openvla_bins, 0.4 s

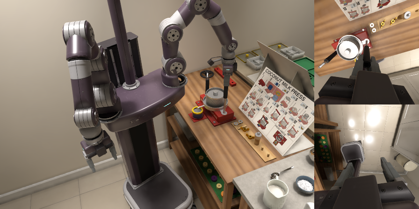R -201 214 940, 11 78 62, -82 42 -38, 78. L 371 -119 1340, 11 78 62, -19 63 -75, 21. Base. Camera 1831, -11 -77 -63

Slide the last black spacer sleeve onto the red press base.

128 128 128 128 128 128 213 133 163 156 128 128 128 0 128 128 128
